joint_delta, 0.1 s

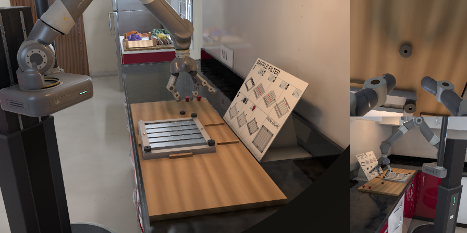R joints -49 36 9 100 -22 50 2, 387 469 112, 3 2 -100, 69 73 3, 35, tips 0 -30 176, 30 123 158, 0 28 179, -30 123 159. Torso joints 814. Base. Camera 1110 -828 586, -48 80 -36, 86 50 -3

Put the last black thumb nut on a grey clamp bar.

R502515534495479495416501t500500500i500501499m500499500r500502498 B500500500
